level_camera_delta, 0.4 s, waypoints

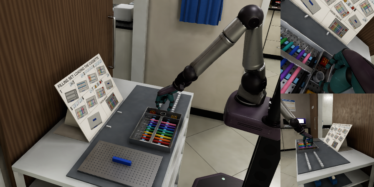R 158 718 1161, 1 100 -3, -95 2 31, 22, tips 15 21 125, 15 72 126, 6 44 74, -10 40 66, -21 39 60. Base. Camera 1646, 2 48 88, 100 -5 0

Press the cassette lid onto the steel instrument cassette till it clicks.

R500500500500500500571t500468499i507532500m499554552r500500500l500500500 B500500500
